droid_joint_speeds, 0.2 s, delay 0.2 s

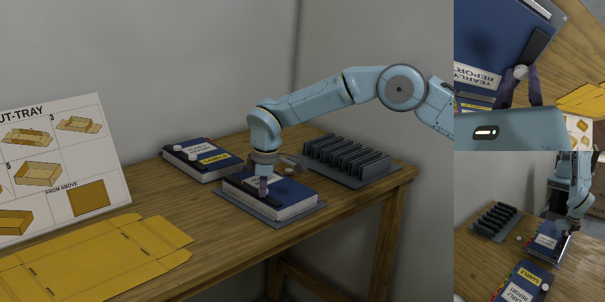R joints -17 60 6 61 -24 69 -37, 689 228 867, 0 0 -100, -66 75 0, 23. Torso joints 514. Base. Camera -179 1120 1531, 68 -60 -41, -65 -76 3

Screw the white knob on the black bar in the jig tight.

[-0.15, 0.04, -0.32, -0.10, 0.30, 0.05, 1.22, 1.00, 0.000, 0.000, 0.000, 0.00]
